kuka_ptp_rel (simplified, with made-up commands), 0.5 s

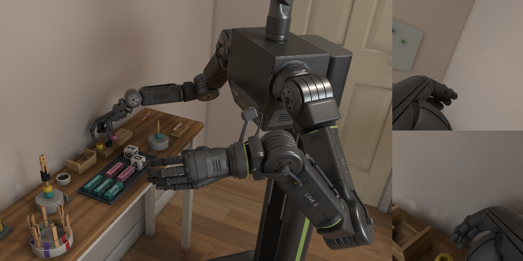R joints -3 40 4 87 54 -39 30, 511 -409 64, 29 48 -83, 86 -51 0, 34, tips 12 16 104, 20 63 105, 6 62 105, -9 34 55, -18 33 50. L joints -5 45 42 130 74 -61 62, 451 348 450, 54 -76 -37, -84 -51 -17, 81, tips 13 10 103, 18 -89 104, 3 -89 105, -11 -90 102, -24 -88 86. Torso joints 800. Base. Camera 614 921 853, -30 -81 -49, -95 32 5

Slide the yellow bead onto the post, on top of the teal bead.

R: PTP_REL {A1 1.70, A2 -1.81, A3 -1.89, A4 -3.47, A5 -0.26, A6 2.18, A7 -1.90}
R: GRIP(33.9)
L: PTP_REL {A1 -0.03, A2 -0.02, A3 0.05, A4 0.04, A5 0.02, A6 -0.02, A7 0.00}
